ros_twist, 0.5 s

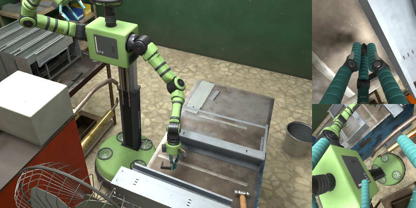R 272 -48 760, 10 75 -66, 98 -18 -5, 102. L 440 572 80, 33 16 -93, 94 -6 32, 11. Camera 1347 854 1327, -70 -30 -64, -41 91 1

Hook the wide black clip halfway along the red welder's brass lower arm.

right_twist: {linear: {x: 0.000, y: 0.000, z: 0.000}, angular: {x: 0.00, y: 0.00, z: 0.00}}
right_gripper: {position: 0.102}
left_twist: {linear: {x: 0.006, y: -0.228, z: 0.091}, angular: {x: -0.07, y: -0.40, z: -0.12}}
left_gripper: {position: 0.000}
